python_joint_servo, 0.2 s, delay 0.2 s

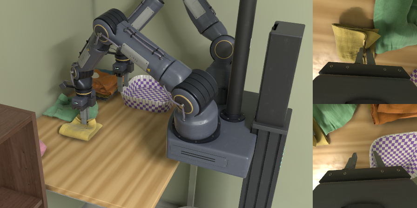R joints -4 45 1 99 -32 42 29, 482 -161 117, 0 0 -100, 2 -100 0, 49. L joints -17 69 -6 74 -21 44 32, 552 47 39, 0 1 -100, 2 -100 -1, 10. Torso joints 552. Base. Camera -210 1222 866, 32 -82 -48, -93 -38 3
right.servo_j([-0.070, 0.788, 0.026, 1.735, -0.563, 0.733, 0.512])
right.gripper.move(0.049)
left.servo_j([-0.303, 1.205, -0.108, 1.296, -0.360, 0.764, 0.560])
left.gripper.move(0.010)
torso.move(0.552)
base.move(0.000, 0.000, 0.000)

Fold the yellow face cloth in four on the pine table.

left.servo_j([-0.298, 1.200, -0.103, 1.298, -0.358, 0.763, 0.554])
left.gripper.move(0.026)
